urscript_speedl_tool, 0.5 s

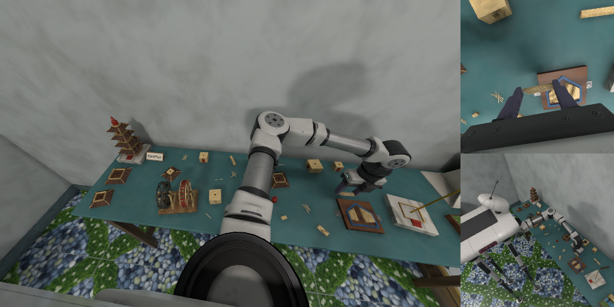R 464 554 299, 0 100 0, 100 0 -8, 60. Base. Camera 638, 0 74 67, 100 0 0

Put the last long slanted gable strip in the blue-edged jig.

speedl(in_tool([-0.065, 0.067, -0.001, 0.00, -0.02, 1.50]), a=5)
rq_move(124)
set_base([0.000, 0.000, 0.000])
